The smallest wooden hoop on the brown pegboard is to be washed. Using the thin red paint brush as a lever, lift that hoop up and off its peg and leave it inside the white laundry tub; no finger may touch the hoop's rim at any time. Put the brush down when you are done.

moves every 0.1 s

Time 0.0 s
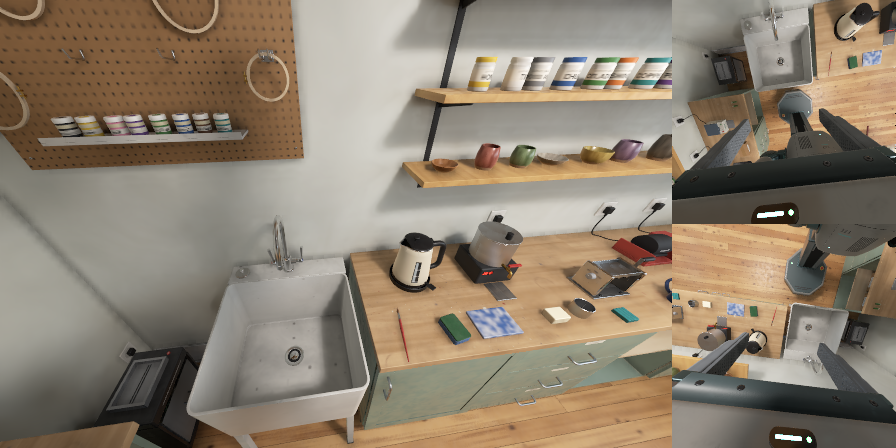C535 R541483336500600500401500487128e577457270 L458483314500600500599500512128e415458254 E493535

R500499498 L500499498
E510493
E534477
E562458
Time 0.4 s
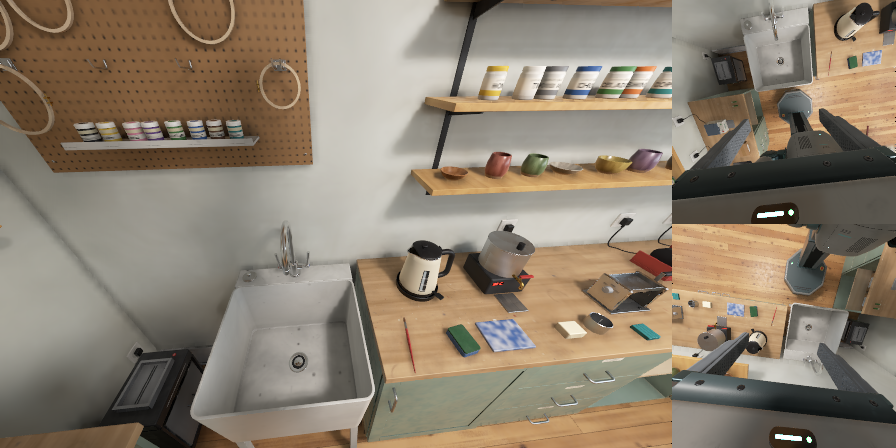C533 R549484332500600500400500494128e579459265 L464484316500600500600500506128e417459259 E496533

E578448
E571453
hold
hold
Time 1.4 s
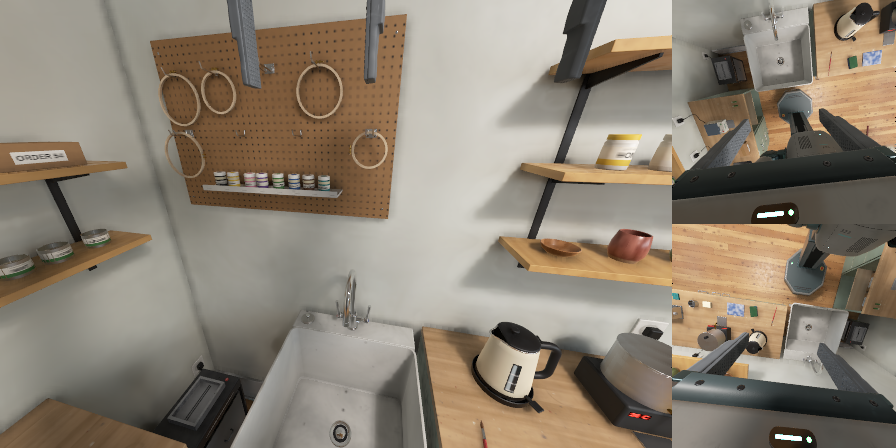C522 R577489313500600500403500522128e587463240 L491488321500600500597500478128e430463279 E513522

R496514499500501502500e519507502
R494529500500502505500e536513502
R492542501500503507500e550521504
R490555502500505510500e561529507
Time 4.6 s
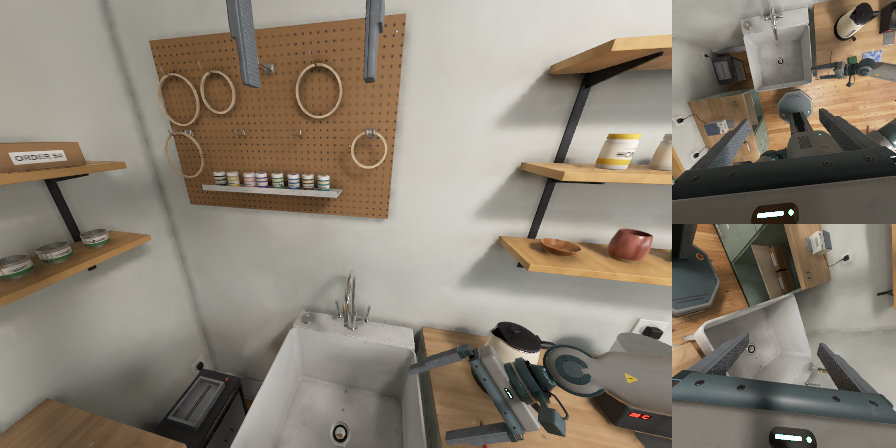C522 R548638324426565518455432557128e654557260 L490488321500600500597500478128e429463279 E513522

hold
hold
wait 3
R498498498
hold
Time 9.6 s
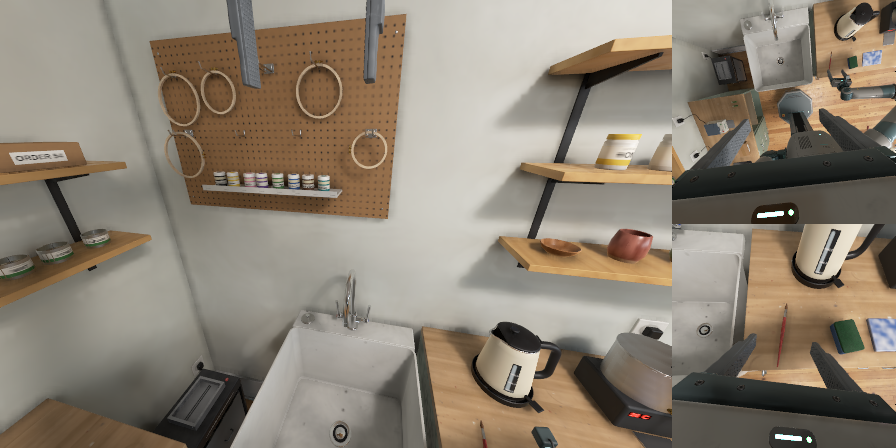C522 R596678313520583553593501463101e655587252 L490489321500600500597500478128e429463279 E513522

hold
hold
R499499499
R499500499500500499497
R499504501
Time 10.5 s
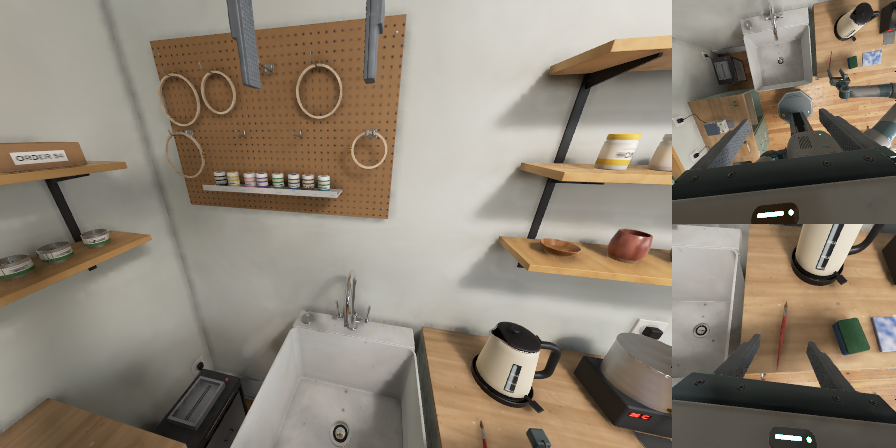C522 R597685315521583552593500463087e653590254 L490488321500600500597500478128e429463280 E513522

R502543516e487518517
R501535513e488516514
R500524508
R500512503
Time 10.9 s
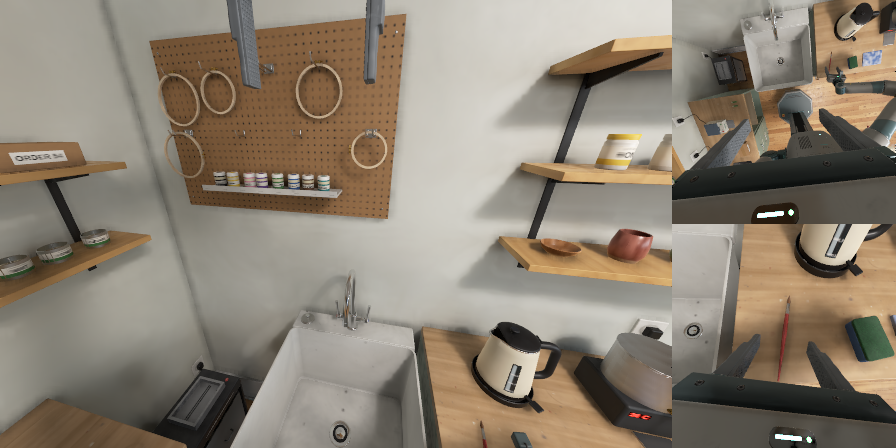C522 R598698320521583552593500463087e649596258 L490489321500600500597500478128e429463279 E513522

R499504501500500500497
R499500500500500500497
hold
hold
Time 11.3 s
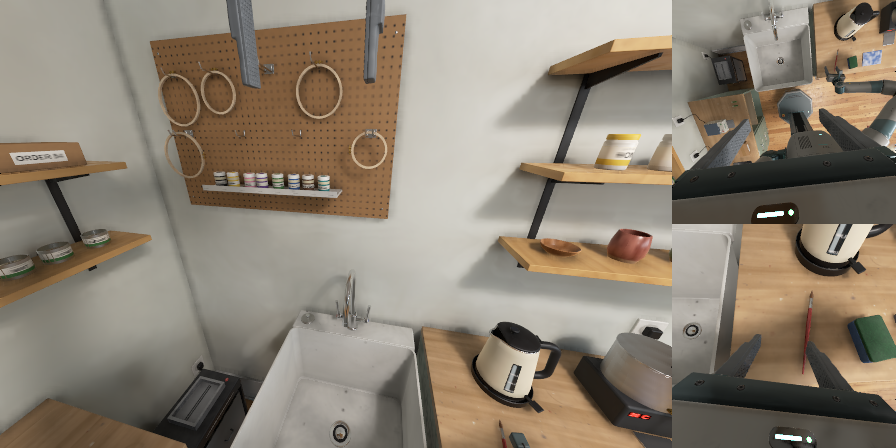C522 R598700321521583552593500463084e649597259 L490488321500600500597500478128e429463279 E513522

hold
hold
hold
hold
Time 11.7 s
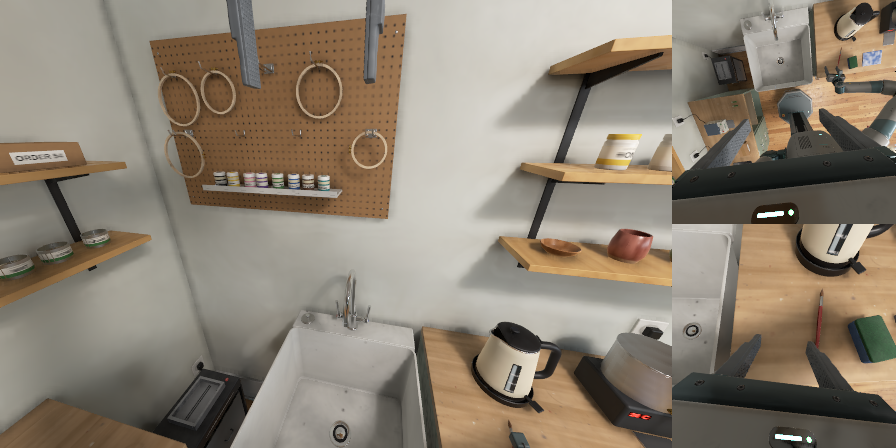C522 R598700321521583552593500463084e649597259 L490489321500600500597500478128e429463279 E513522

R505499499500501500500
R513499500
R526499501500502500500
R535498501500503500500
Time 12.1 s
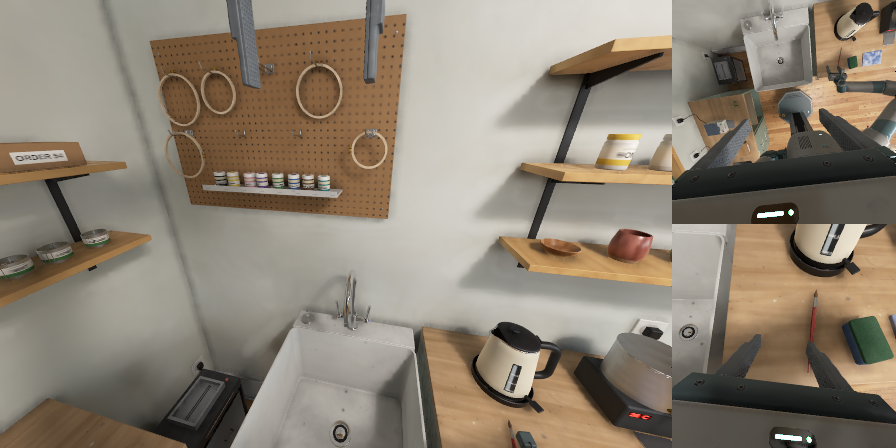C522 R603700321522583552592500461084e650596257 L490489321500600500597500478128e429463279 E513522

R534498501
R526498501
R514499500
hold
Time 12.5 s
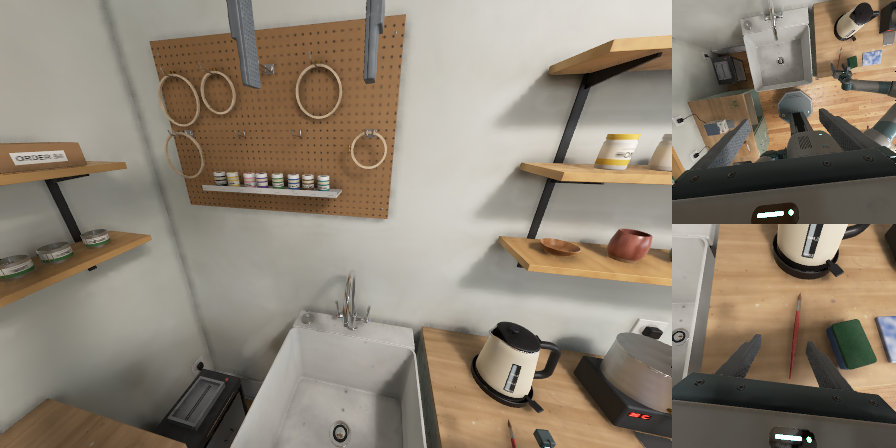C522 R612700321522583551592500460084e653592251 L490488321500600500597500478128e429463279 E513522

hold
hold
hold
R503500500500501500488
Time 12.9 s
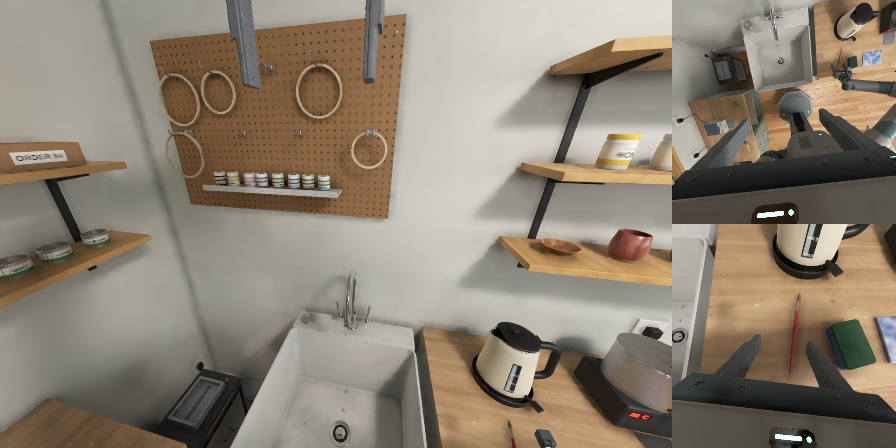C522 R612700321523583551592500460084e654592251 L490489321500600500597500478128e429463279 E513522

R507502500500501500465
R513505500
R516508500500501500493
R514511500
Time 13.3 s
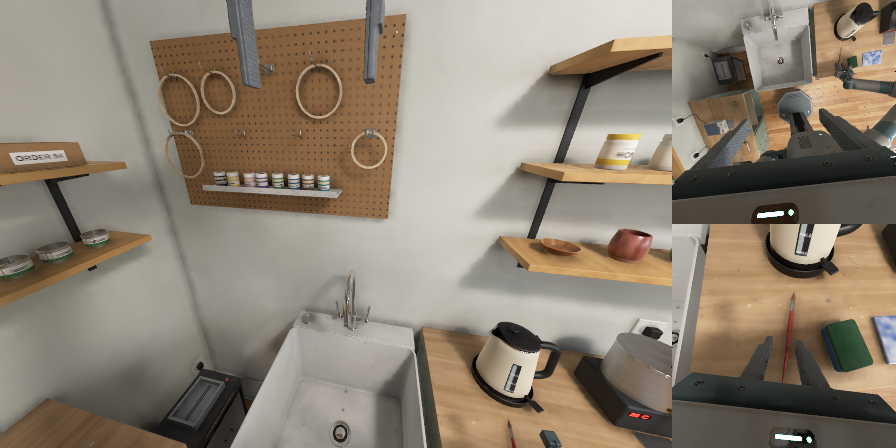C522 R616701322523583551591500459042e654592250 L490489321500600500597500478128e429463279 E513522

R509513500
R503512500
R500510500
R499506499
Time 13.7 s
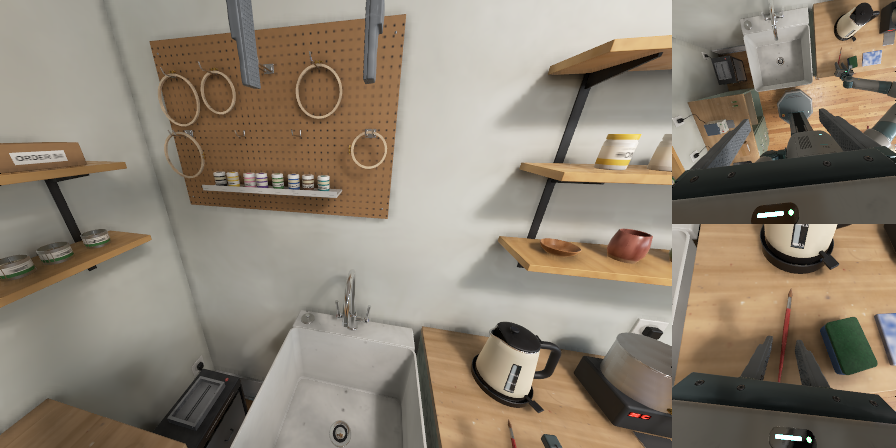C522 R618706322523583551591500458042e654594250 L490489321500600500597500478128e429463279 E513522

R499503499501500499497
hold
hold
hold
hold
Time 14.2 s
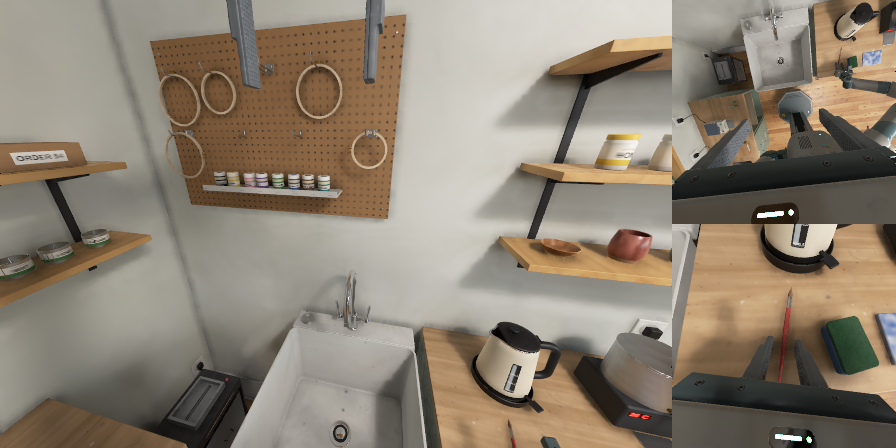C522 R618707322524582552591500458039e654595250 L490489321500600500597500478128e429463280 E513522

hold
R499500499499500500460
hold
hold
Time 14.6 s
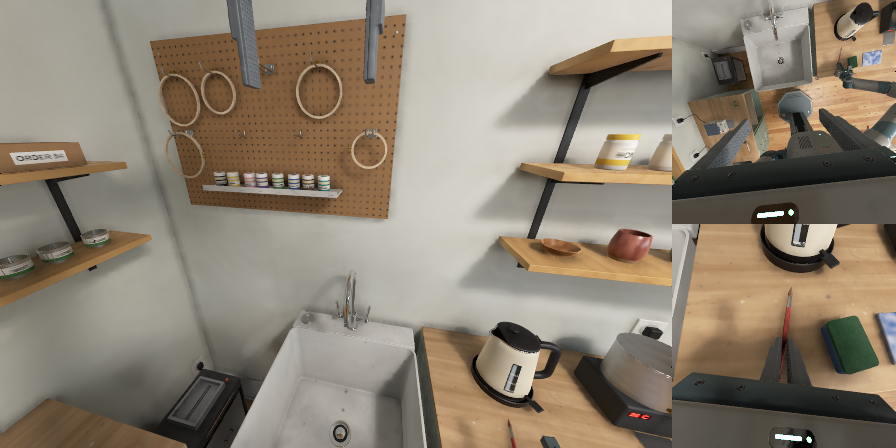C522 R618707322524583551591500458010e654595250 L490489322500600500597500478128e429463280 E513522

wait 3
R499494500e501494503
R499485500
R497470502
R494456503501500501500
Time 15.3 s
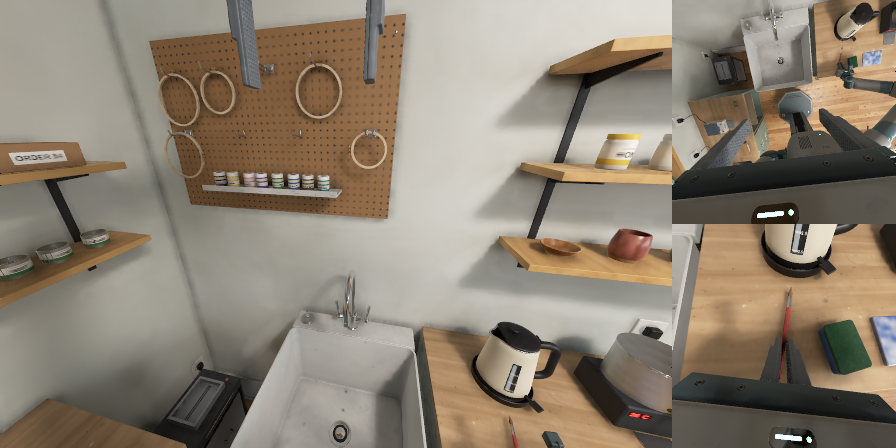C522 R618701322524583551591500458010e654592249 L490489321500600500597500478128e429463279 E513522

R485447510502500502500
R476443516503501504500
R468444523503501505500
R465445526503502505500e497479521
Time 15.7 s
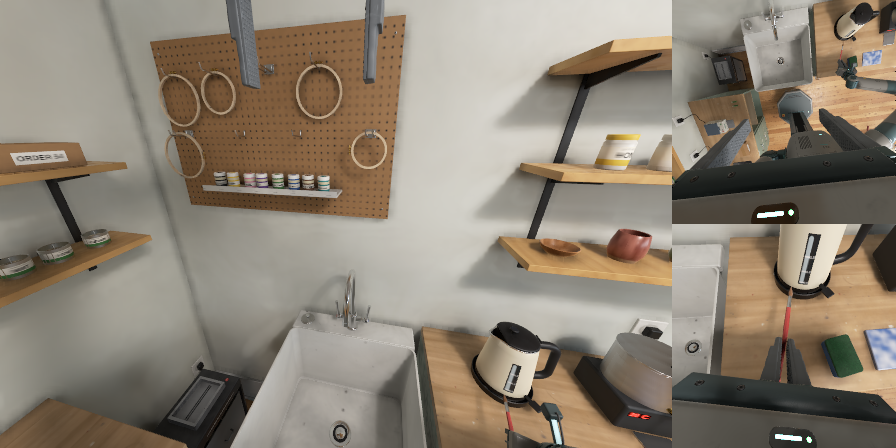C522 R610683328520582553590505458010e656584250 L490488321500600500597500478128e429463280 E513522

R464445527503501505500e495478524
R463445527504501505500
R464444526504501506500
R464443525504501506500
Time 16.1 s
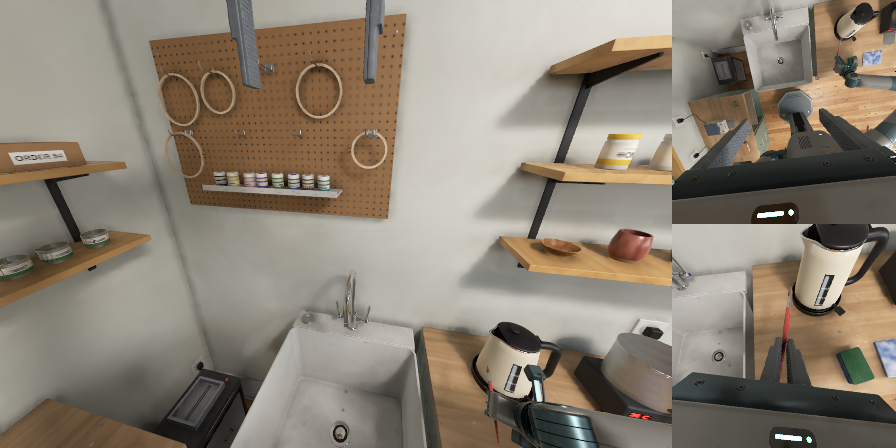C522 R598664337516581557589513457010e655577257 L490489321500600500597500478128e429463279 E513522

R465442525503501506500
R465443525503500506500
R465443525503500507500
R466442524503500507500e490470522
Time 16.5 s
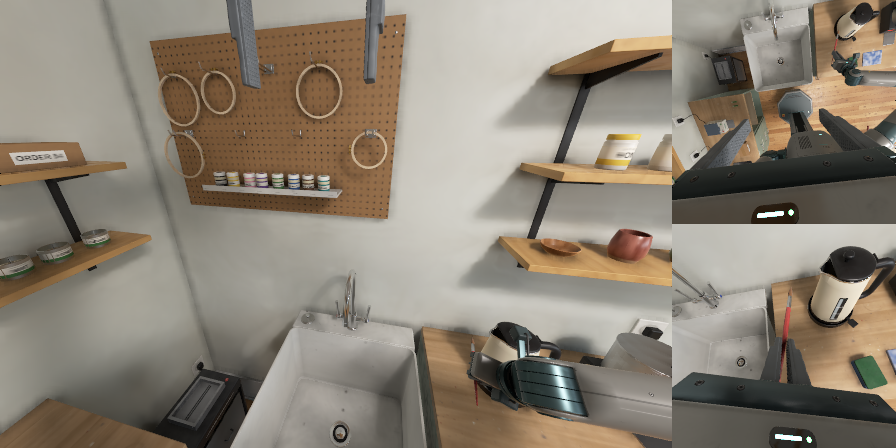C522 R587645346510580559588521457010e652570265 L490489321500600500597500478128e429463279 E513522

R466441524503499507500
R466440523503499507500
R466440522503499507500
R467439521503499508500
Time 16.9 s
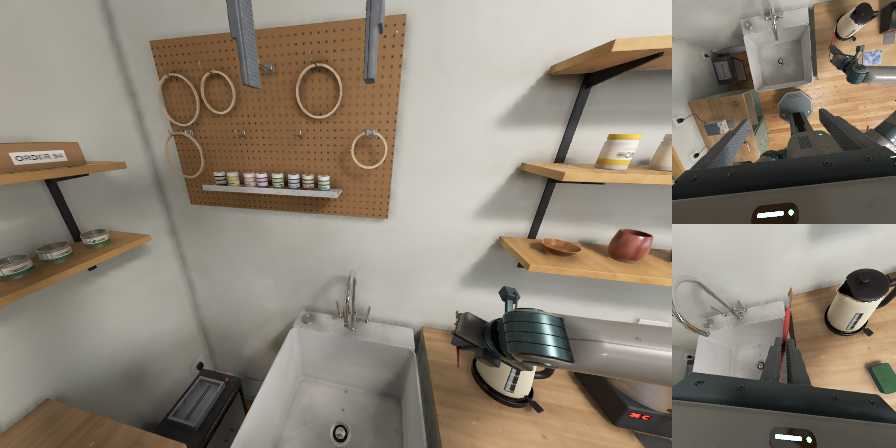C522 R576625354503578562586530458010e648559271 L490489321500600500597500478128e429463279 E513522

R467439521503498508500
R467439520503498508500
R467439520503498508500
R467439519503498508500e487470512
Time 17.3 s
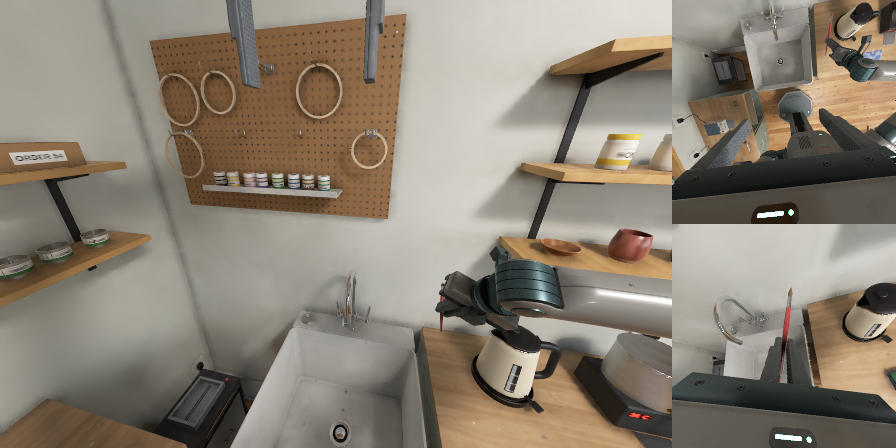C522 R566605361494576564583539461010e644550276 L490489321500600500597500478128e429463279 E513522

R467438519504497509500
R467438518504497509500
R467438518504497509500
R468438518504497509500
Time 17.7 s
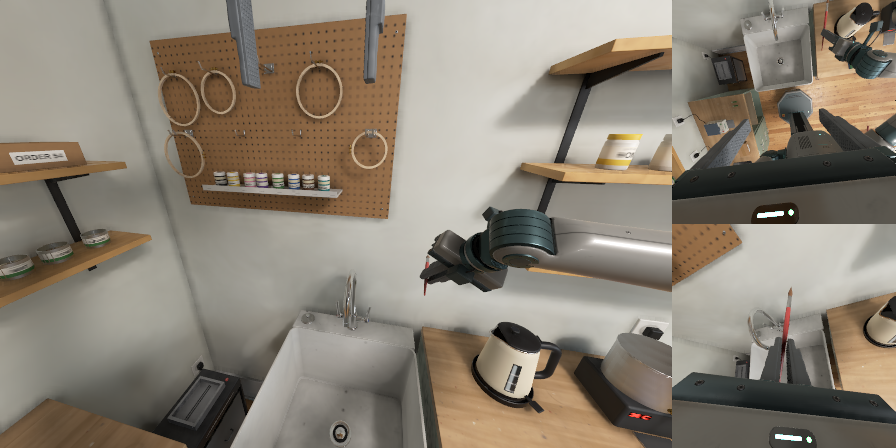C522 R555584368485572567580549465010e639540280 L490489321500600500597500478128e429463279 E513522

R468437518504497509500
R468437518505496510500
R469436518505496510500e484479509
R469436518505496510500
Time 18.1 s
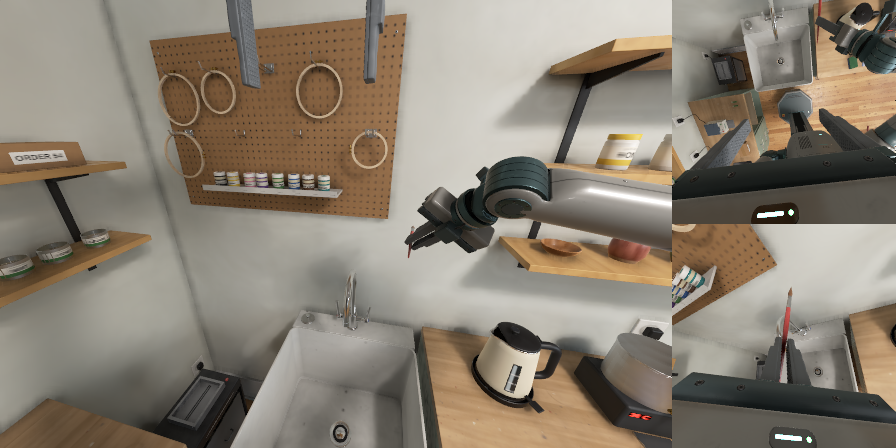C522 R545563375474567570575559471010e634533283 L490489321500600500597500478128e429463279 E513522

R470435518505496510500
R469436518505496510500
R470436519505496510500
R471436519505496510500
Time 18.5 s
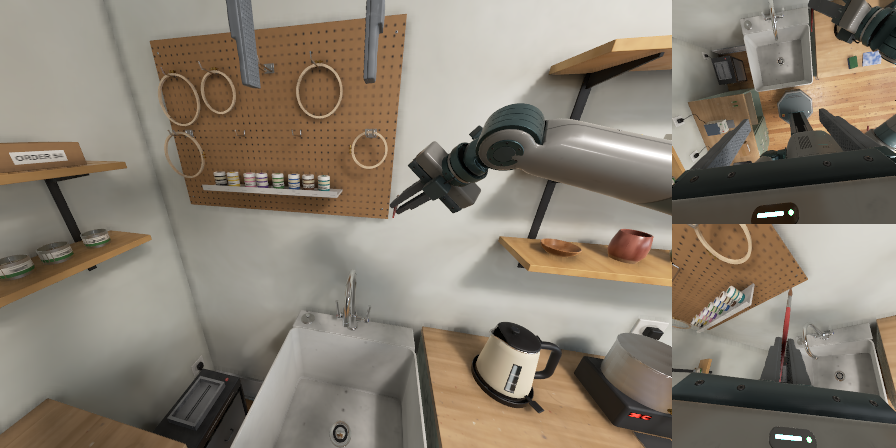C522 R535541381463560571569569478010e627527287 L490489321500600500597500478128e429463279 E513522

R472435519506495510500e477486513
R473436519506495511500e476487514
R476441520505496510500e476488513
R480449521504496509500
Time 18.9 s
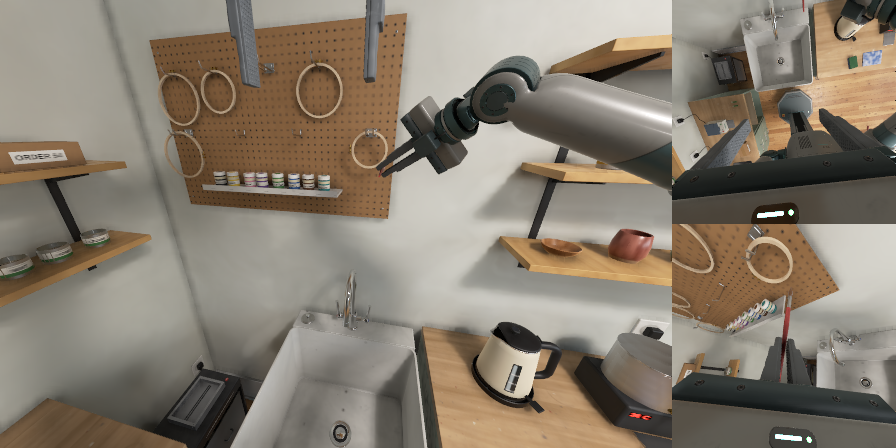C522 R526521388453551572561577485010e620521291 L490488321500600500597500478128e429463279 E513522

R488463525503497506500
R495475529503498504500
R501488528
R503495522
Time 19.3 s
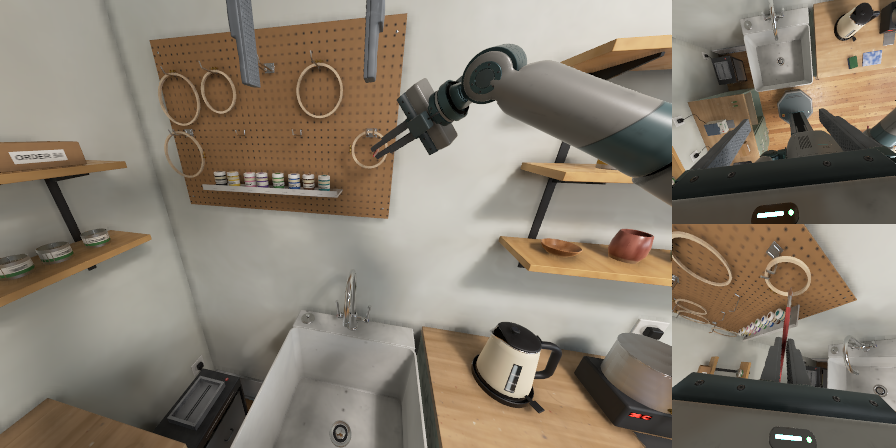C522 R524513397449548571558580489010e612521296 L490488321500600500597500478128e430463279 E513522

R503498513
hold
hold
hold
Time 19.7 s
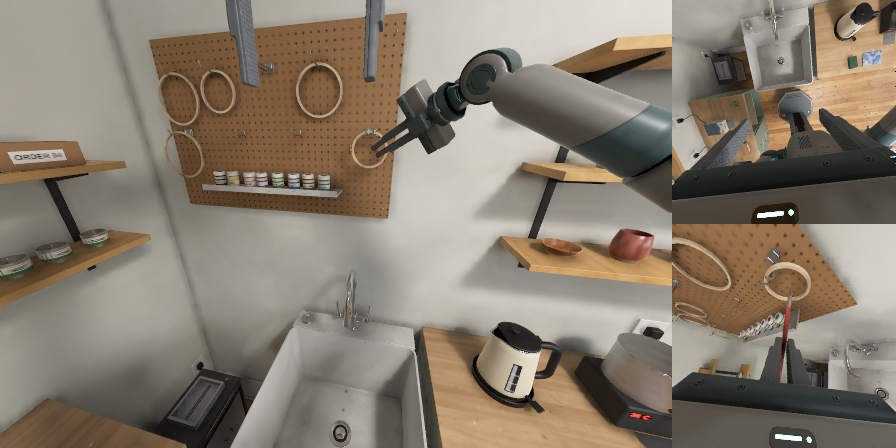C522 R525512400449547572558581489010e611521298 L490488321500600500597500478128e429463279 E513522

hold
hold
hold
R500500499
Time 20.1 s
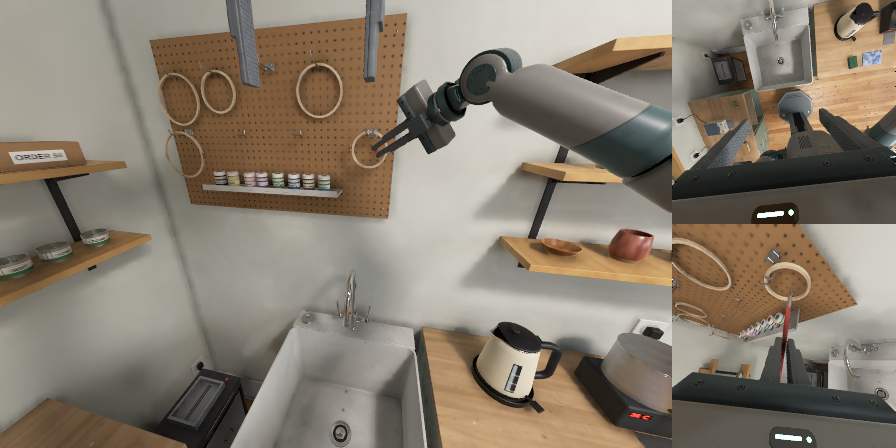C522 R525512401449547572558581489010e611521298 L490488321500600500597500478128e429463279 E513522

hold
hold
hold
R501499503
R502499511
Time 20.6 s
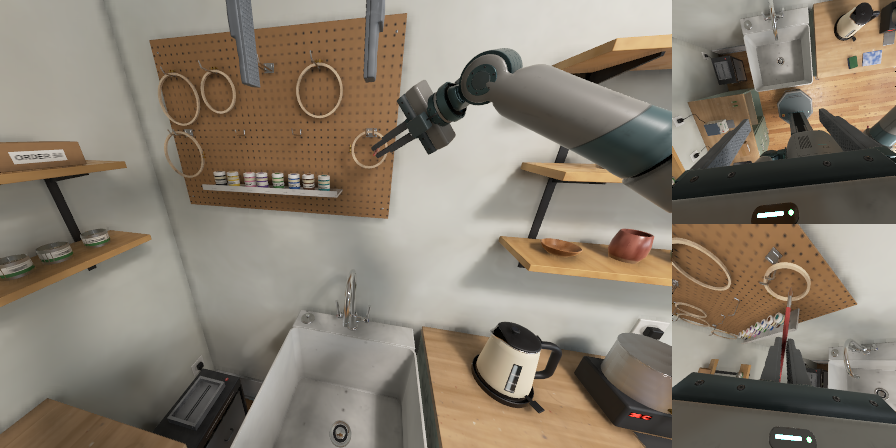C522 R525512401449547572558581489010e611521298 L490488321500600500597500478128e429463279 E513522

R503500524
R504499534e476503515
R504499538e471502517
R504497537e470501516
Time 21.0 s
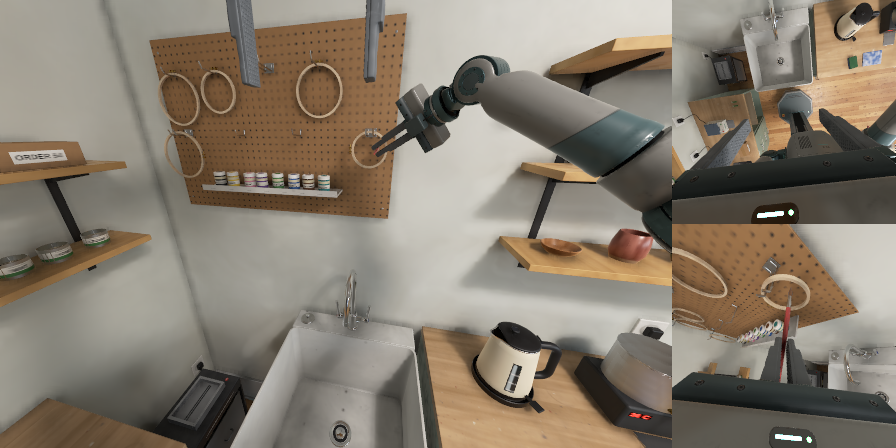C522 R527512411448547571558581489010e604522302 L490488321500600500597500478128e429463279 E513522

R503491527
R502484516
R501478506
R501475500
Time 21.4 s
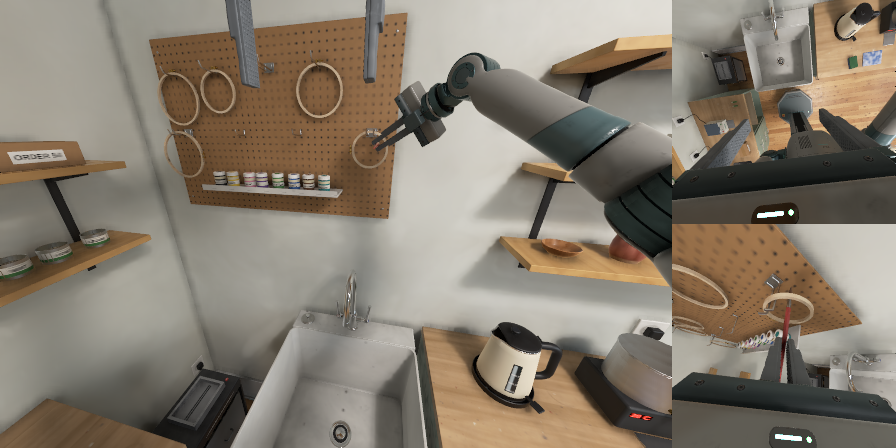C522 R528509419448547572558581489010e596521305 L490489321500600500597500478128e429463278 E513522

R500473498
R500472498
R496473499
R494474500
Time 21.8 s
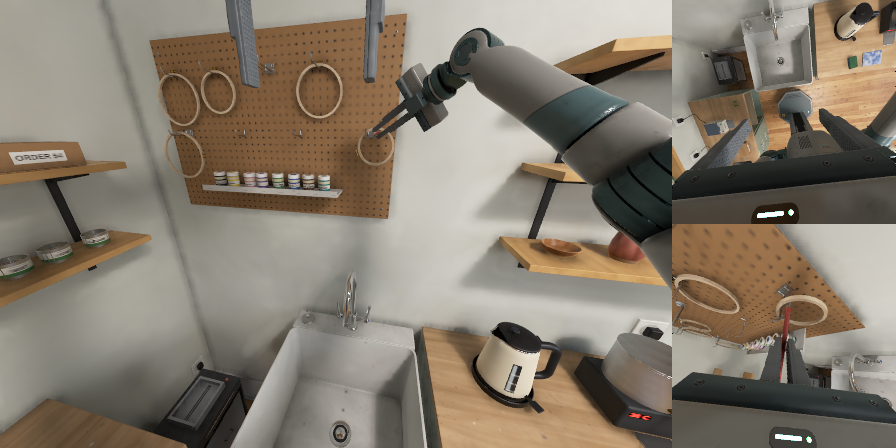C522 R528500419449547572558581489010e590516305 L490489321500600500597500478128e429463279 E513522

R489477497
R487481492
R487488481
R490494470e521496491
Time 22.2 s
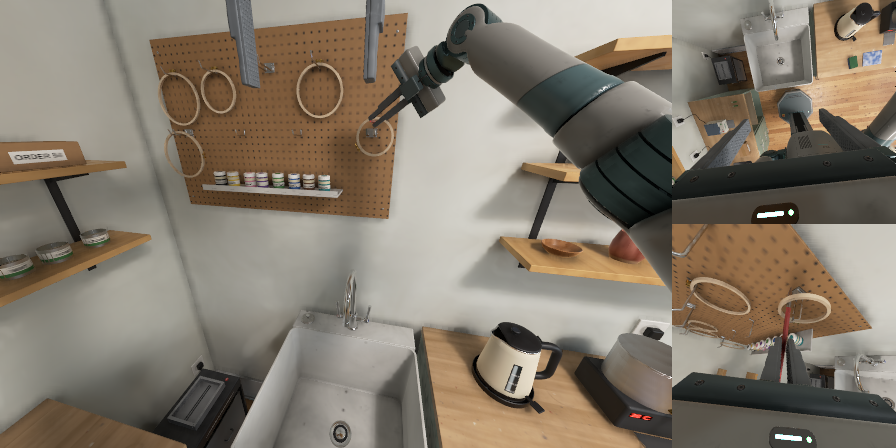C522 R524494417449547572558581489010e585511304 L490489321500600500597500478128e430463278 E513522

R492498461
R493499456
R492499455
R491499457
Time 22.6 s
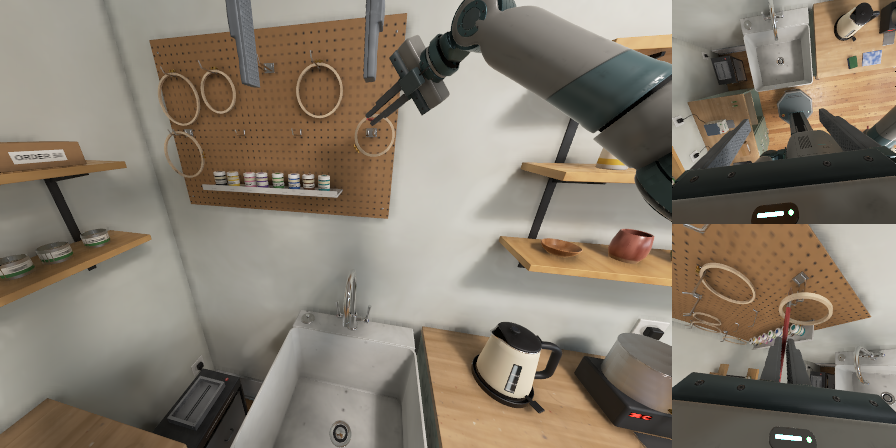C522 R521493406449547572558581489010e596510299 L490488321500600500597500478128e429463279 E513522

R491499465
R493499474e512497492
R495500485
R498499492
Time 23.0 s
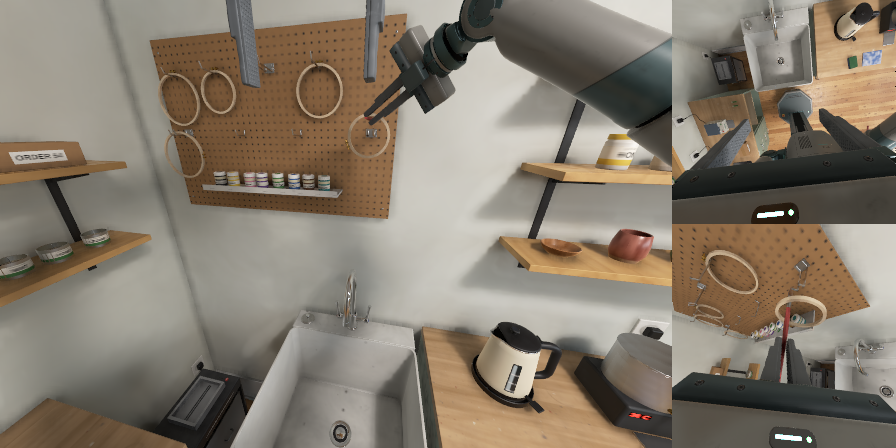C522 R519493395449547572558581489010e602509296 L490488321500600500597500478128e429463279 E513522

hold
hold
R500499498
hold
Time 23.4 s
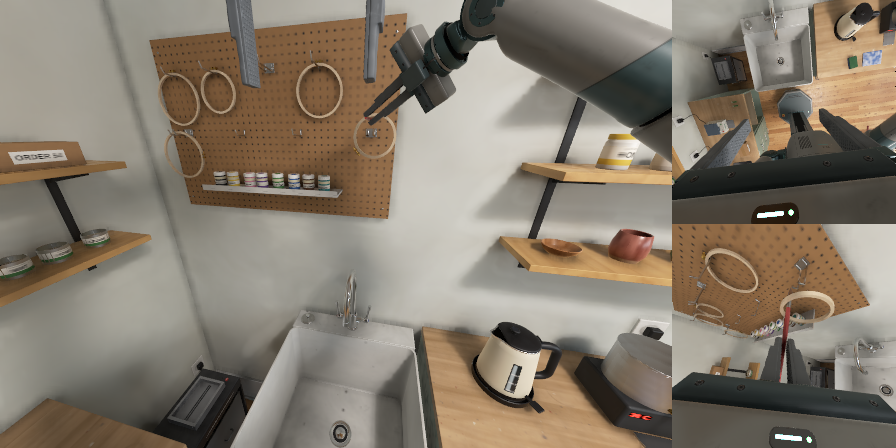C522 R518493395449547572558581489010e602509295 L490489321500600500597500478128e429463279 E513522

hold
hold
R500502498 L499502498
R500506498e498508502 L500507498e502508503
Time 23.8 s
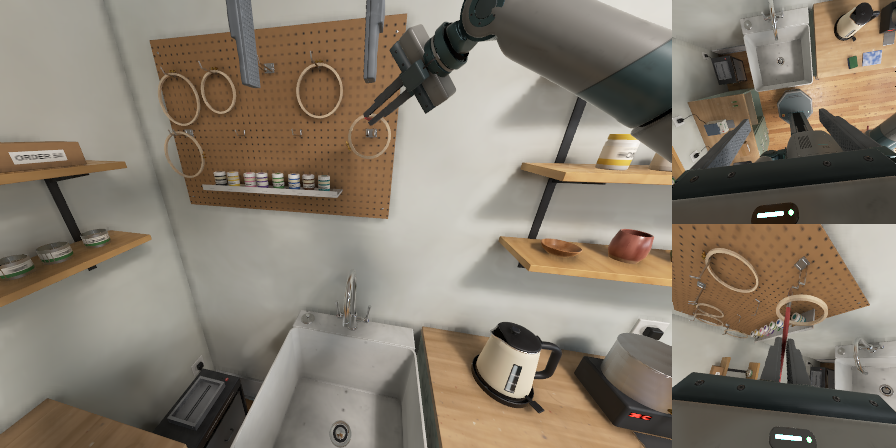C522 R518493394449547572558581489010e602509295 L490489321500600500597500478128e429463279 E513522

R500512499e498515502 L500513499e502515503
R500518499e497521502 L500518499e504522503
R499523499e498525502 L500523499e502525503
R499528498e501529502 L499529498e499527503
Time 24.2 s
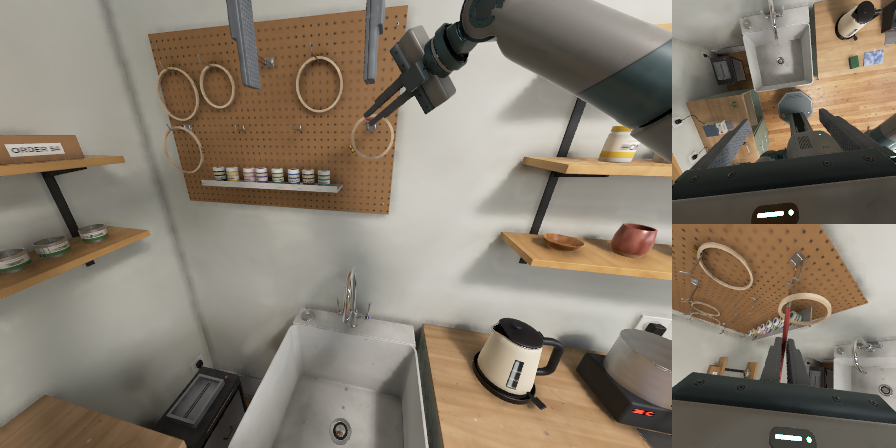C522 R519494395449547572558581489010e602509296 L490489321500600500597500478128e429463279 E513522

R499530498e501531502 L499531498e498528503
R500530498e501531502 L499530498e499528503
R500527498e500529502 L500527498e501528504
R500526498e499528502 L500526498e502527504
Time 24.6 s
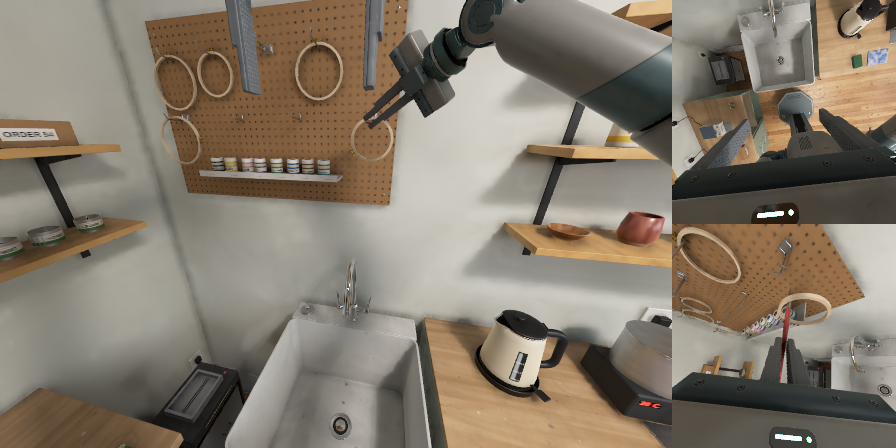C522 R518495395449547572558581489010e603510296 L490490321500600500597500478128e428463279 E513522

R500524498e498527502 L500524498e503527503
R500525498e498528502 L500525498e503527503
R500525498e499528502 L500526498e502528503
R499525498e498528502 L500526498e502528503
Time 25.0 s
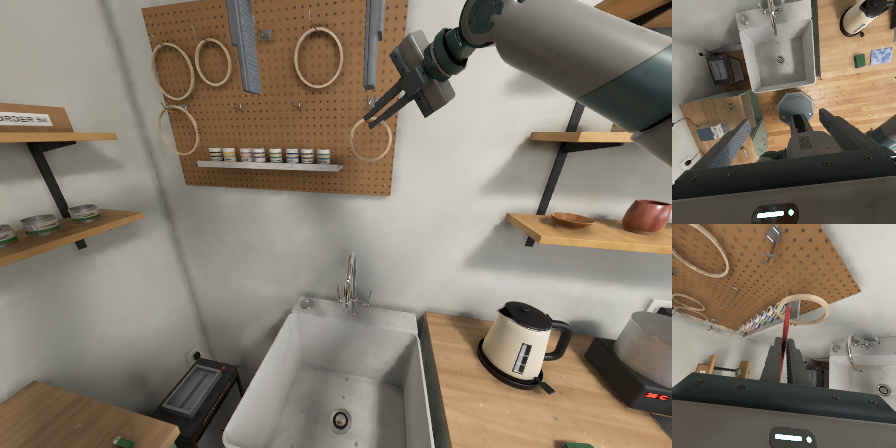C522 R519495395449547572558581489010e603511296 L490490321500600500597500478128e428465279 E513522

R499526498e499528502 L499527499e502528503
R499525498e498528502 L499525499e503528503
R500526498e499528502 L499526498e502528503
R500524498e498527501 L500525498e503528503
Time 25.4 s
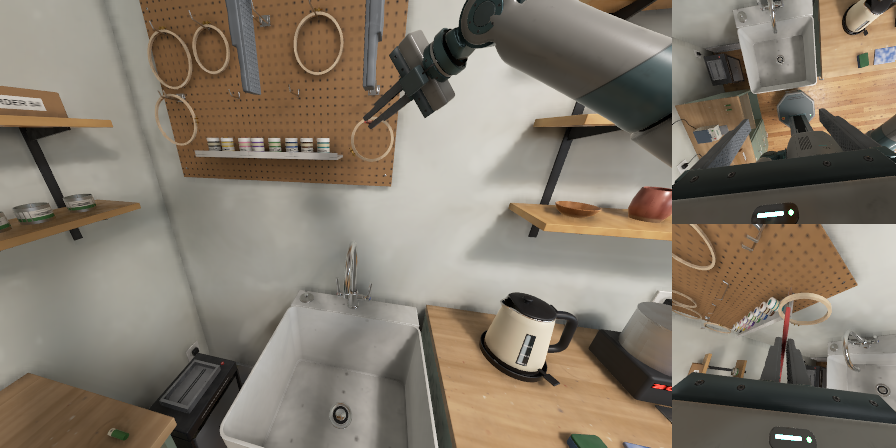C522 R518495395449547572558581489010e603510296 L490490321500600500597500478128e428463279 E513522

R500525498e498528502 L500526498e502528503
R500525498e498528502 L500526498e502528503
R500525498e498529502 L500526498e502528503
R499527498e499529502 L500527499e502528503
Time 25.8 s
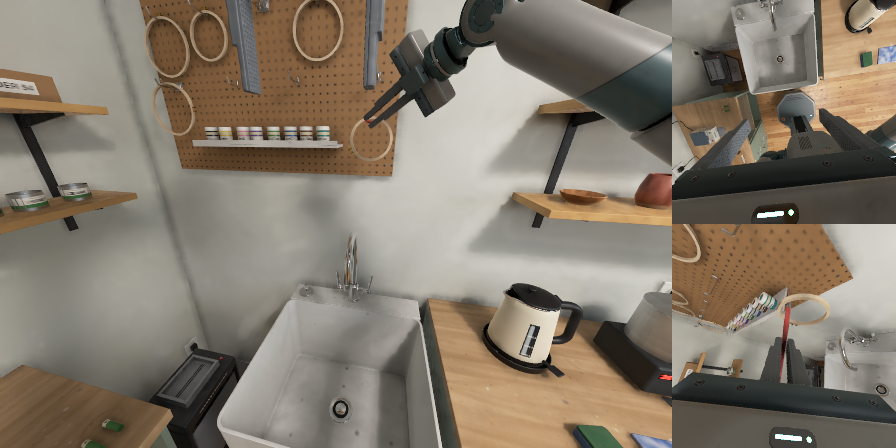C522 R519495395449547572558581489010e603510296 L490490321500600500597500478128e428463279 E513522

R499525499e498528502 L500525499e502528503
R499525499e499527502 L500525498e502527503
R500525499e499527502 L499525498e501527503
R500525498e499527501 L499525498e502527503
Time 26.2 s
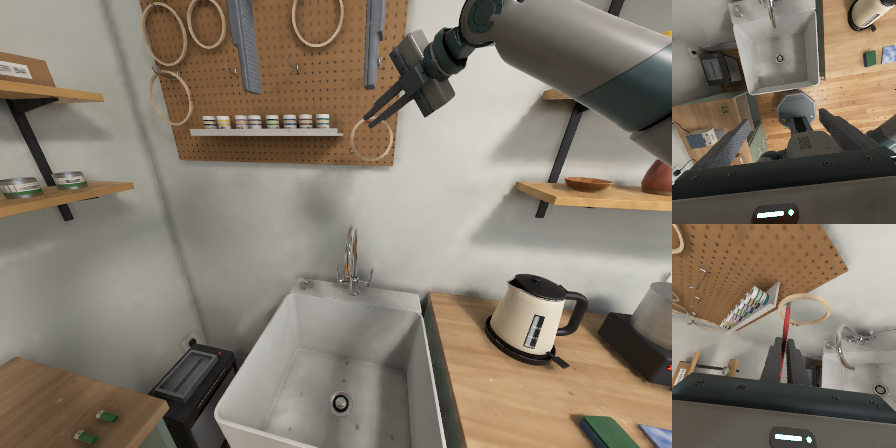C522 R518495395449547572558581489010e603510296 L491490321500600500597500478128e428463279 E513522

R500525498e499528501 L499525498e502527503
R500522498e497526501 L500522498e504527502
R500518498e495524501 L500519498e506526502
R499512498e496518501 L500513499e506520502
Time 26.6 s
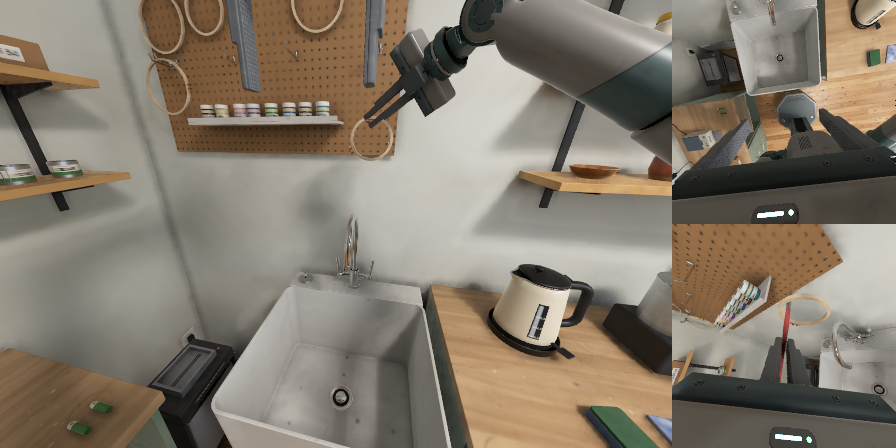C522 R519494395449547572558581489010e603509296 L490489321500600500597500478128e429463279 E513522

R499506498 L500507499
hold
L499501498
hold
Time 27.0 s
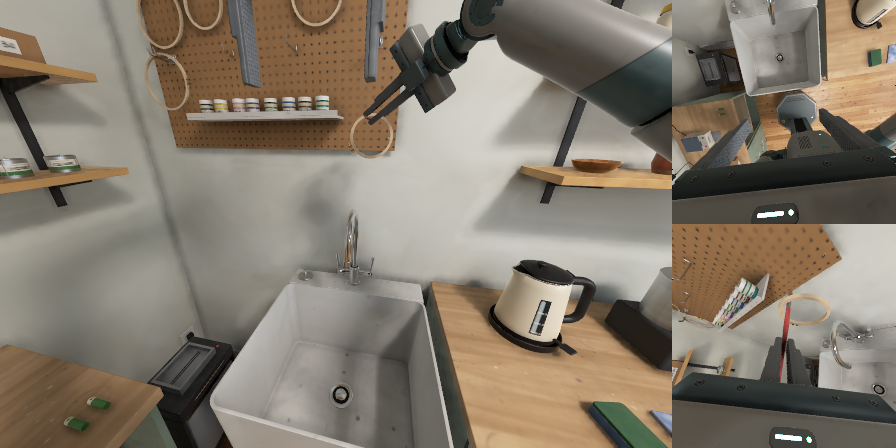C522 R518493395449547572558581489010e602509296 L491488321500600500597500478128e430463279 E513522

hold
hold
R502504498
R504510497500501499500
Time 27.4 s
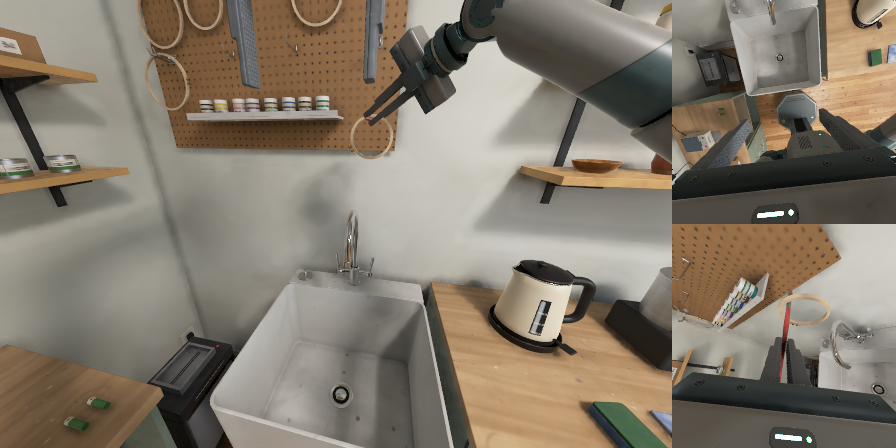C522 R519494395449547572558581489010e602509296 L490489321500600500597500478128e430463279 E513522

R509520496499502498500
R513531495499503496500
R518544494498504494500
R521555493498505493500e525516494
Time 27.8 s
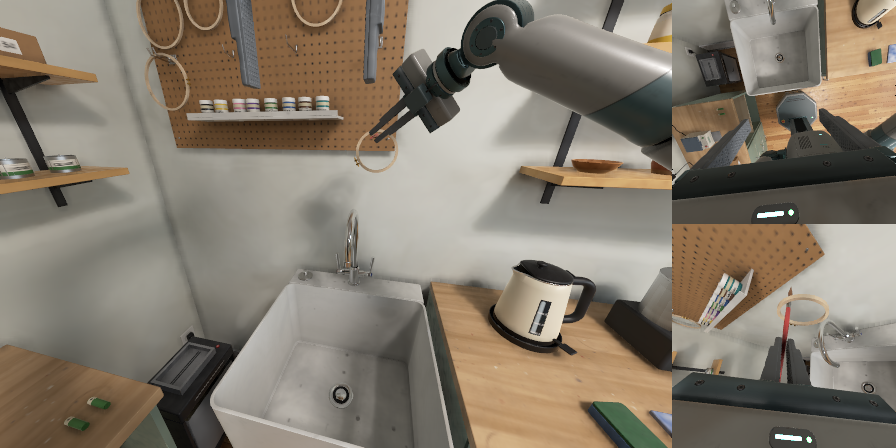C522 R523505394454550573561577485010e608513295 L490489321500600500597500478128e429463279 E513522

R523563492497506492500e526517492
R523566490497506491500e525517492
R521568489496506491500e521519495
R519568489496506491500e518518497
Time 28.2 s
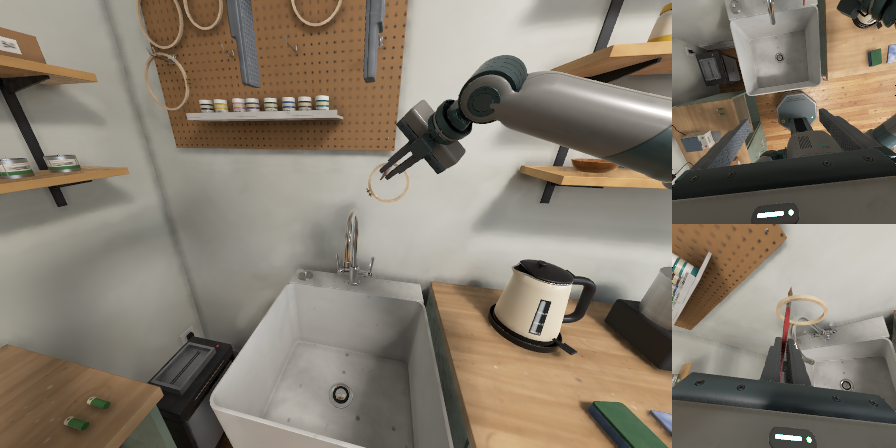C522 R531528391465557574567571478010e617518292 L490488321500600500597500478128e429463279 E513522

R515569489496506491500
R512569488496506491500
R507570487496506491500
R503570487496506490500
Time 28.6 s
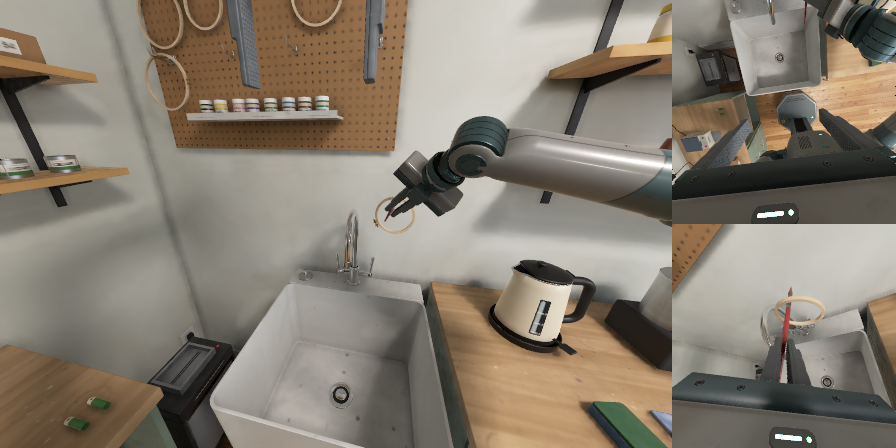C522 R535552387476563574572562470010e621524292 L490489321500600500597500478128e429463279 E513522

R498569487495506490500e492514513
R494569487495506490500e486514517
R490568488495506491500e481515520
R487568489495506491500e478518523
